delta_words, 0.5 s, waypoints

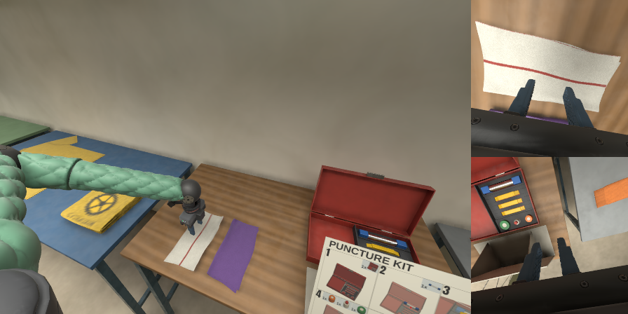R 726 400 250, 0 100 0, 92 0 -39, 26. L -168 683 479, 0 100 0, 39 0 92, 46. Base. Camera 757, 0 56 83, 100 0 0

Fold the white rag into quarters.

R right 0 cw 1 L down 20 near 1 open 5 B500500500
